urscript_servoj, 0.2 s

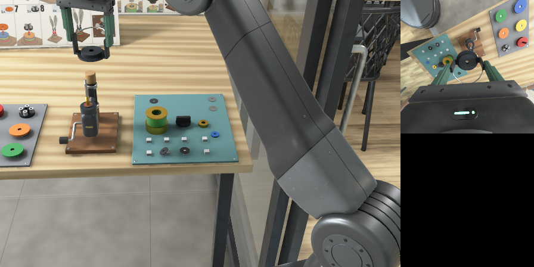R joints -33 54 31 0 95 -117, 670 317 272, 0 0 -100, 50 86 0, 79. Torso joints 502. Base. Camera -300 379 734, 76 -25 -60, -29 -96 4
servoj([-0.5735, 0.9479, 0.5446, -0.0016, 1.6510, -2.0406])
rq_move(71)
set_torso([0.502])
set_base([0.000, 0.000, 0.0000])

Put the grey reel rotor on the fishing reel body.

servoj([-0.6010, 0.9575, 0.5977, 0.0010, 1.5812, -2.2660])
rq_move(77)
